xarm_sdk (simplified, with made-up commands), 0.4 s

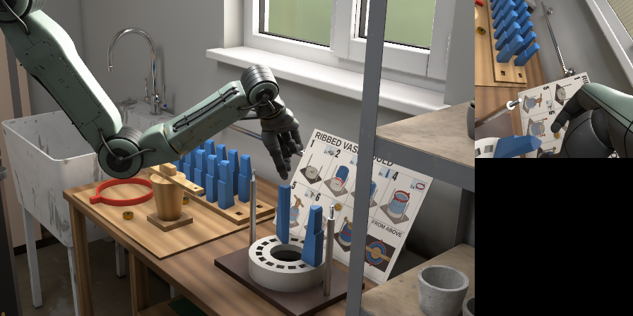R 493 -419 261, 7 -28 -96, 91 40 -5, 22, tips 19 27 148, 20 85 150, 8 52 90, -13 49 79. Camera -701 -1155 814, 75 56 -35, 59 -80 0
arm.set_servo_cartesian([493.1, -419.1, 260.9, -177.0, 16.3, 114.7])
arm.set_gripper_position(164)
arm.move_thumb(18.9, 27.2, 148.4)
arm.move_index(19.8, 85.0, 150.2)
arm.move_middle(8.3, 52.1, 89.5)
arm.move_ring(-13.4, 48.8, 79.2)

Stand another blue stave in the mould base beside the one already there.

arm.set_servo_cartesian([492.4, -419.5, 248.9, -176.5, 19.8, 129.7])
arm.set_gripper_position(167)
arm.move_thumb(19.0, 27.1, 148.4)
arm.move_index(19.7, 84.7, 150.1)
arm.move_middle(8.2, 52.3, 89.5)
arm.move_ring(-13.4, 48.8, 79.4)
